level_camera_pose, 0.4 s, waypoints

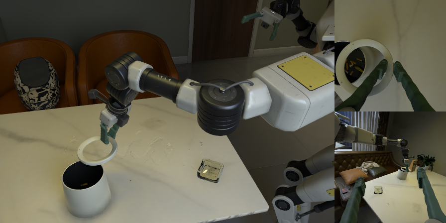R 380 399 1188, -57 7 -82, -78 -34 52, 124. L -206 658 790, -31 92 22, 57 0 82, 15. Camera 1608, 0 57 82, 100 0 0
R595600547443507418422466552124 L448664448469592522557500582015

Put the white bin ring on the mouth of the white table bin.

L438664432466592517545500589006
